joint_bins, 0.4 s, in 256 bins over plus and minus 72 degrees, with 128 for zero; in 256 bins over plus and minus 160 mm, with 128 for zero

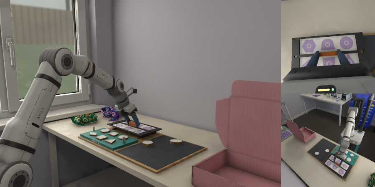R joints -10 28 89 -15 36 27, 726 83 59, 48 -7 -88, -13 -99 1, 59. Torso joints 226. Camera -224 -756 417, 76 63 -16, 64 -77 -1

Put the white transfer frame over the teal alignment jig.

124 111 148 124 126 136 120 128
